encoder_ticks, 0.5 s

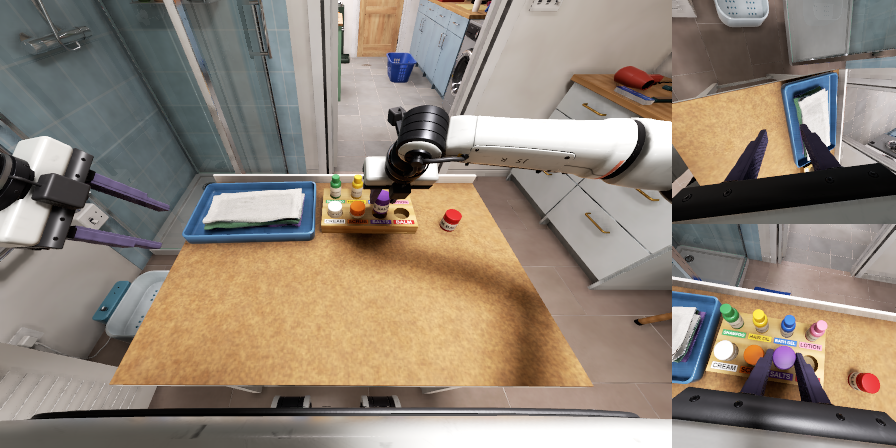R joints 93 33 -97 104 -116 76 75, 557 -118 90, 47 0 -88, 1 -100 0, 39. L joints 81 91 -68 129 -86 74 -54, 406 327 165, 40 -21 -89, 91 0 40, 60. Torso joints 292. Base. Head 0 50. Camera 147 0 476, 64 0 -76, 0 -100 0
3104,2426,949,3236,728,2916,2905,39,2967,3089,1277,3519,1067,2885,1439,60,292,0,0,2048,2047,2616

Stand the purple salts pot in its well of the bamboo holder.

3100,2424,936,3234,719,2903,2912,38,2965,3090,1276,3520,1065,2882,1439,60,293,0,0,2048,2047,2616
